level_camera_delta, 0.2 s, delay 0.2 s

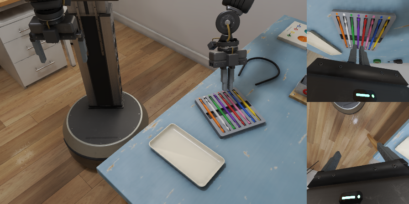R -261 442 606, 0 100 0, 100 0 3, 110. L 249 578 629, 8 88 -47, 98 1 18, 9. Camera 671, 0 72 69, 100 0 0

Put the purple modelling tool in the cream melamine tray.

R499500500 L506533466500479500501
